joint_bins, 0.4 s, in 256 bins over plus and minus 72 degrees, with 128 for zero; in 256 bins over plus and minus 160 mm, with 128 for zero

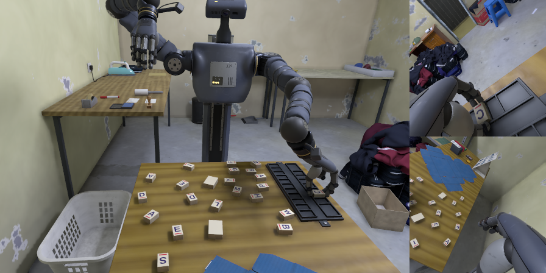R joints -7 132 30 113 111 -60 43, 478 -274 367, 0 0 -100, 100 0 0, 96, tips 15 -12 123, 21 106 124, 4 106 125, -13 107 122, -28 104 102. L joints 81 8 -93 32 56 -98 118, 691 249 26, 0 0 -100, 5 -100 0, 34, tips 15 -21 124, 23 -70 125, 6 -70 126, -10 -41 58, -22 -41 52. Torso joints 648. Base. Camera 1342 -136 465, -93 4 -38, 4 100 3

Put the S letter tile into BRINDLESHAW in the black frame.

128 128 128 128 128 128 128 255 128 128 128 128 128 128 128 128 128 128 128 128 128 128 128 130 130 129 132 128 125 129 141 128 135 128 128 120 128 128 120 128 128 129 131 128 128 130 128 128 128 128
